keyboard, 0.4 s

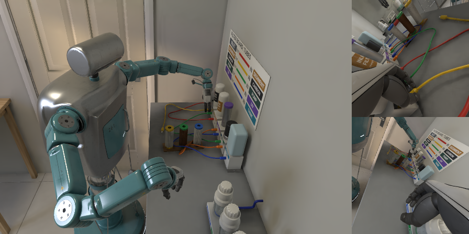R 9 706 549, 0 100 0, 54 0 84, 27, tips 15 26 125, 21 68 126, 4 68 126. L 226 882 1334, 11 99 12, -7 -12 99, 13, tips 18 -31 124, 22 -60 126, 2 -59 125. Base. Camera 928, 2 58 81, 100 -3 0

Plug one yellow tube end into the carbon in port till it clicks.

L> a13 f3 s1 e1 l1 z11 thumb -3 2 0 index -1 -5 -1 middle 1 -8 0
